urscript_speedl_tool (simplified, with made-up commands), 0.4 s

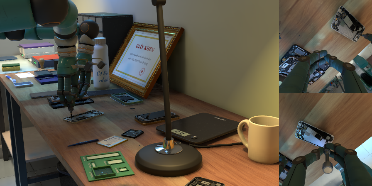R -229 325 1195, 1 100 0, -28 0 -96, 4, tips 0 -11 145, 12 10 146, -12 11 146. L -230 338 1341, -20 95 -24, -34 -29 -89, 0, tips 0 5 145, 12 -3 147, -12 -5 146. Base. Camera 391, -1 25 97, 100 2 0

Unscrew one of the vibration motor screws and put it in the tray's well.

right: speedl(in_tool([0.001, 0.000, -0.011, 0.00, 0.00, 0.00]), a=5)
right: rq_move(255)
right: set_thumb([0.000, 0.000, 0.000])
right: set_index([0.000, 0.000, 0.000])
right: set_middle([0.000, 0.000, 0.000])
left: speedl(in_tool([0.000, 0.000, 0.000, 0.00, 0.00, 0.00]), a=5)
left: rq_move(255)
left: set_thumb([0.000, 0.000, 0.000])
left: set_index([0.000, 0.000, 0.000])
left: set_middle([0.000, 0.000, 0.000])
set_base([0.000, 0.000, 0.000])
